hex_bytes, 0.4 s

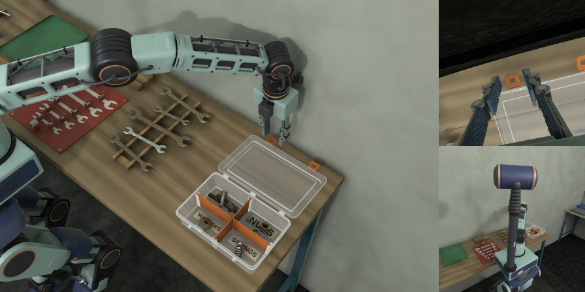R 146 979 814, 7 99 9, 77 0 -63, 42. Base. Camera 1851, 0 79 62, 100 0 0

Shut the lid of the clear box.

7E97F98C2800800800B15800800800
